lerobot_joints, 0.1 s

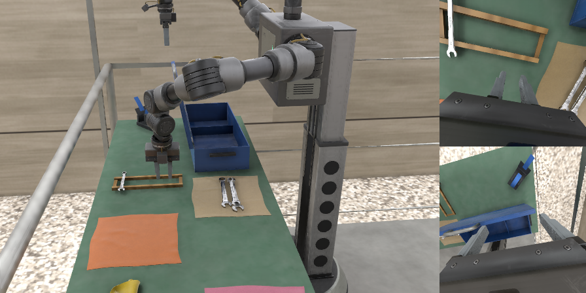R joints 140 39 -126 99 -84 36 140, 498 -353 418, 0 0 -100, 0 -100 0, 110. L joints 92 32 -118 96 -55 3 61, 529 230 72, 0 -15 -99, -100 4 0, 29. Torso joints 780. Base. Camera 497 1580 786, -11 -90 -41, -99 12 0
{"right_j1.pos": 139.8, "right_j2.pos": 38.5, "right_j3.pos": -125.8, "right_j4.pos": 99.2, "right_j5.pos": -83.8, "right_j6.pos": 36.2, "right_j7.pos": 140.4, "right_grip.pos": 100, "left_j1.pos": 92.0, "left_j2.pos": 32.2, "left_j3.pos": -118.4, "left_j4.pos": 95.5, "left_j5.pos": -55.3, "left_j6.pos": 3.2, "left_j7.pos": 60.7, "left_grip.pos": 26, "t1.pos": 779.7, "forward.pos": 0.0, "left.pos": 0.0, "turn_left.pos": 0.0}

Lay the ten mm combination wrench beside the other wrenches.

{"right_j1.pos": 139.7, "right_j2.pos": 38.6, "right_j3.pos": -125.8, "right_j4.pos": 99.1, "right_j5.pos": -83.8, "right_j6.pos": 36.2, "right_j7.pos": 140.3, "right_grip.pos": 100, "left_j1.pos": 90.9, "left_j2.pos": 25.2, "left_j3.pos": -117.8, "left_j4.pos": 82.0, "left_j5.pos": -56.1, "left_j6.pos": 8.5, "left_j7.pos": 56.8, "left_grip.pos": 22, "t1.pos": 779.7, "forward.pos": 0.0, "left.pos": 0.0, "turn_left.pos": 0.0}
